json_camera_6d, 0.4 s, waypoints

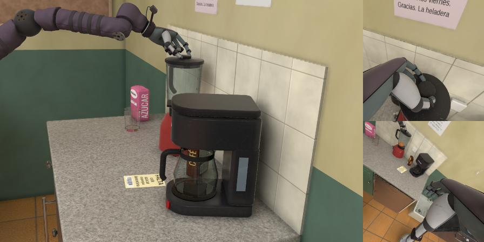R -571 -137 715, -4 95 31, 94 -7 34, 114, tips 15 -24 137, 21 109 141, 4 109 141, -13 110 136, -28 111 118. L 9 -243 1459, 60 78 -15, -56 28 -78, 29, tips 19 -11 140, 15 -72 140, 7 -38 65, -9 -37 57, -23 -35 52. Camera 1496, 4 -95 -31
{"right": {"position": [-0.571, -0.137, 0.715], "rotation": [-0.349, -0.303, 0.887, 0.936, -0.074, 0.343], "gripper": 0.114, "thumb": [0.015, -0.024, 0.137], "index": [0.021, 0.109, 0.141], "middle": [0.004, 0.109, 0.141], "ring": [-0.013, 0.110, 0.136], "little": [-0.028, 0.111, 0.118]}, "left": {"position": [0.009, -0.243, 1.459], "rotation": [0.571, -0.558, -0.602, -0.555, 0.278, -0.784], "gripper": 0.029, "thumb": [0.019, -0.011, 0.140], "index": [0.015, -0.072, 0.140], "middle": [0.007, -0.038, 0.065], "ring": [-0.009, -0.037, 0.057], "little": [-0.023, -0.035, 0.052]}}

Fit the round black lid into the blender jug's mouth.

{"right": {"position": [-0.570, -0.137, 0.715], "rotation": [-0.349, -0.304, 0.886, 0.936, -0.074, 0.343], "gripper": 0.114, "thumb": [0.015, -0.024, 0.137], "index": [0.021, 0.109, 0.141], "middle": [0.004, 0.109, 0.141], "ring": [-0.013, 0.110, 0.136], "little": [-0.028, 0.111, 0.118]}, "left": {"position": [0.010, -0.243, 1.460], "rotation": [0.570, -0.559, -0.603, -0.555, 0.279, -0.784], "gripper": 0.042, "thumb": [0.016, -0.001, 0.140], "index": [0.015, -0.080, 0.141], "middle": [0.007, -0.037, 0.072], "ring": [-0.009, -0.035, 0.063], "little": [-0.022, -0.032, 0.058]}}
